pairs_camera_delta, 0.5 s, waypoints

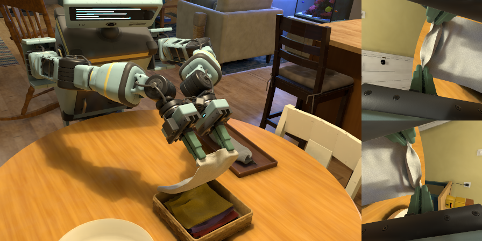R 46 87 882, 48 81 -33, 44 -55 -71, 2. L 125 73 945, 39 83 -40, -45 55 71, 3. Base. Camera 717, 5 -88 -47

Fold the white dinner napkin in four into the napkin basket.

R: position x=+5 y=+13 z=-1 rotation rx=-1.1 ry=+0.4 rz=-1.5 grip=+1 | L: position x=+4 y=+13 z=-1 rotation rx=-1.4 ry=+0.4 rz=-1.7 grip=+1 | base forward=+0 left=+0 turn_left=+0.0
